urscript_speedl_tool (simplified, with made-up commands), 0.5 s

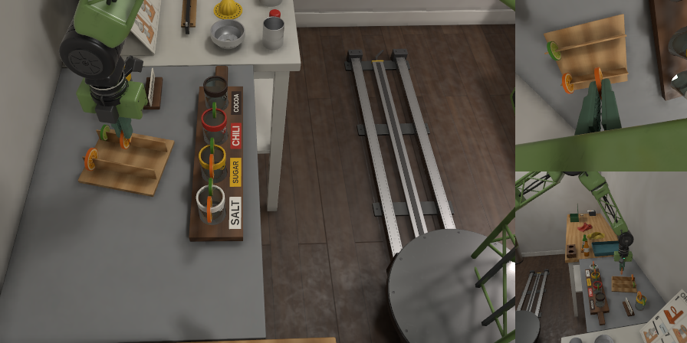R -257 767 605, -1 100 0, 99 1 -15, 5. Base. Camera 881, 1 83 56, 100 -1 0

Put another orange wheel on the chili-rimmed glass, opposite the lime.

speedl(in_tool([0.100, 0.211, -0.033, 0.01, 0.00, -0.20]), a=5)
rq_move(255)
set_base([0.000, 0.000, 0.000])
